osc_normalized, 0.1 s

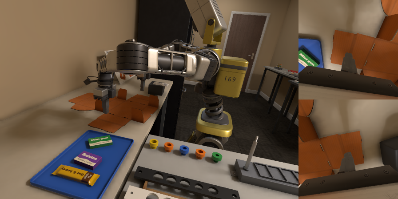R 438 -155 928, 0 3 -100, -1 -100 -3, 0. L 440 273 927, 0 -4 -100, -1 -100 4, 0. Base. Camera 7 909 1277, 31 -89 -34, -93 -36 9

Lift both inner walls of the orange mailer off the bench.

[-0.022, -0.121, -0.042, -0.026, -0.003, 0.000, 1.00, -0.017, 0.124, -0.043, 0.024, -0.004, 0.000, 1.00, 0.000, 0.000, 0.000]
